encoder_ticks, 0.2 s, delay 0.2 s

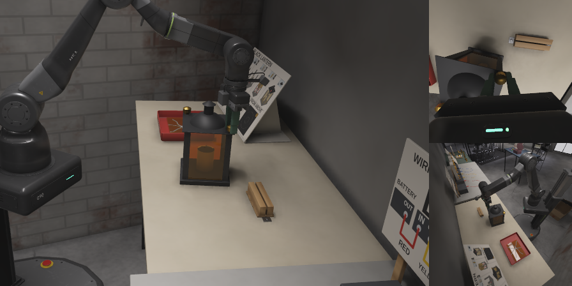R joints -32 45 61 0 74 167, 604 268 196, 0 0 -100, 71 -71 0, 25. Torso joints 429. Base. Camera 1028 -965 738, -33 85 -42, 92 39 8
1681,2560,2743,2050,2888,3950,25,429,0,0,2048

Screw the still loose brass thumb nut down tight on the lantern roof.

1681,2560,2738,2050,2894,3955,38,430,0,0,2048
